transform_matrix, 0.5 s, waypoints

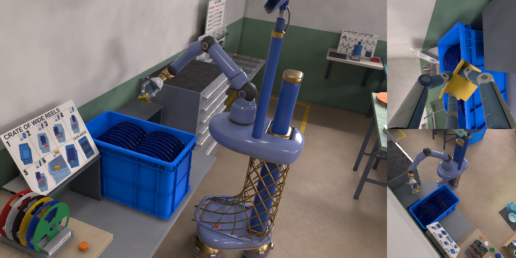R 651 79 467, 36 81 -46, -54 -22 -81, 10, tips 0 -5 145, 14 10 145, -12 10 144. Base. Camera -246 1785 1293, 28 -84 -47, -93 -36 10
matrix: 0.759 -0.543 0.359 0.651 -0.540 -0.217 0.813 0.079 -0.363 -0.811 -0.458 0.467; gripper: 0.010; thumb: 0.000 -0.005 0.145; index: 0.014 0.010 0.145; middle: -0.012 0.010 0.144
base: 0.000 0.000 0.000

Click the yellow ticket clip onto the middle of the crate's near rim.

matrix: 0.651 -0.080 0.755 0.646 -0.745 0.125 0.655 0.035 -0.147 -0.989 0.022 0.437; gripper: 0.012; thumb: 0.000 0.017 0.129; index: -0.010 -0.010 0.126; middle: 0.007 -0.010 0.128
